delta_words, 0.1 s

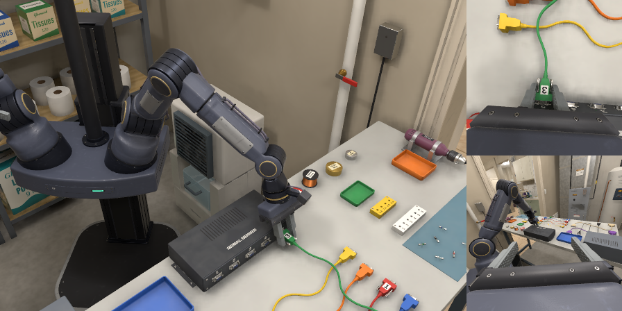R -568 634 872, 95 19 -24, -25 3 -97, 110. L 141 928 805, 22 94 -25, -75 0 -66, 31. Camera 1817, 0 63 78, 100 0 0

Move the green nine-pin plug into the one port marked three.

R left 1 tipaway 0 L right 3 up 1 near 3 close 30
